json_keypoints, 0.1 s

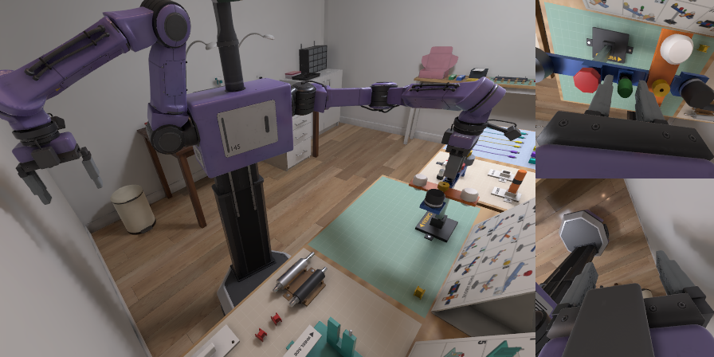R 204 -487 397, 0 0 -100, 0 -100 0, 94. L 538 441 266, -3 2 -100, 25 -97 -3, 36. Base. Camera 850 -295 682, -77 36 -53, 48 87 -10
{"right": {"points": [204.4, -486.9, 517.2, 204.3, -429.9, 397.2, 204.3, -543.9, 397.2]}, "left": {"points": [540.6, 438.6, 385.7, 544.7, 414.0, 264.9, 530.4, 468.5, 266.5]}, "base": [0.0, 0.0, 0.000]}

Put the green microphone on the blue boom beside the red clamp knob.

{"right": {"points": [204.2, -487.0, 517.2, 204.2, -430.0, 397.2, 204.2, -544.0, 397.2]}, "left": {"points": [533.0, 439.3, 427.5, 538.2, 410.8, 306.7, 521.8, 473.1, 308.4]}}
